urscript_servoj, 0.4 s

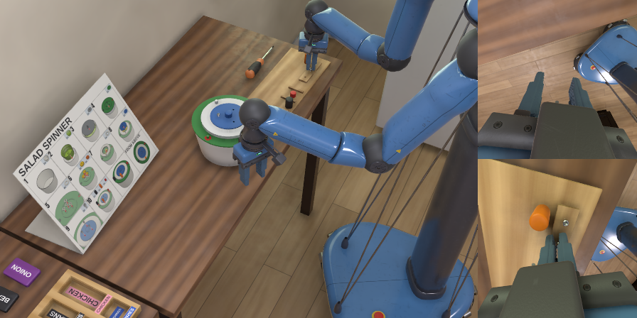R joints 53 -1 95 0 -94 47, 287 -496 33, 0 0 -100, -98 19 0, 8. L joints -12 21 92 0 -113 -47, 541 117 177, 0 0 -100, -86 -51 0, 41. Torso joints 832. Base. Camera 651 1219 1458, -5 -67 -74, -100 6 0
servoj([0.9335, -0.0204, 1.6569, -0.0017, -1.6409, 0.8277]) # right
rq_move(234) # right
servoj([-0.2110, 0.3634, 1.6098, -0.0013, -1.9698, -0.8270]) # left
rq_move(144) # left
set_torso([0.832])
set_base([0.000, 0.000, 0.0000])

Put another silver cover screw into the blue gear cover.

servoj([0.8253, -0.0302, 1.8003, -0.0018, -1.7740, 0.9357]) # right
rq_move(255) # right
servoj([-0.2101, 0.3641, 1.6081, -0.0009, -1.9691, -0.8278]) # left
set_base([0.000, 0.000, 0.0001])
